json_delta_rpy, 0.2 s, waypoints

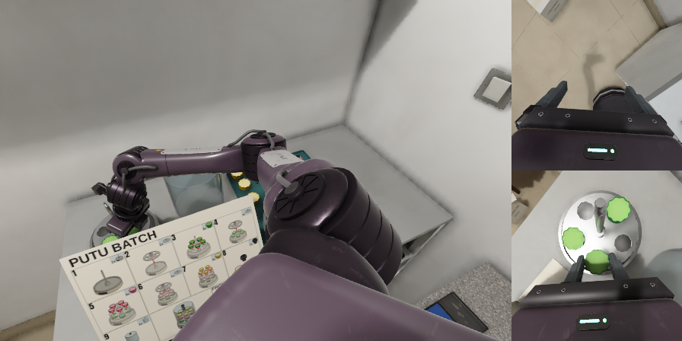R 581 -294 108, 35 3 -94, 9 -100 0, 45. L 557 264 84, 10 0 -99, 0 -100 0, 110. Base. Head -66 45. Camera 89 -76 748, 28 -65 -70, -92 -40 0

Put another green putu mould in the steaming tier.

{"right": {"position": {"x": 0.0, "y": -0.9, "z": -12.0}, "rotation": {"roll": 0.0, "pitch": 0.1, "yaw": 0.0}, "grip": 0.36}, "left": {"position": {"x": -0.1, "y": 0.1, "z": 0.2}}, "base": {"forward": 0.1, "left": 0.1, "turn_left": 0.0}}
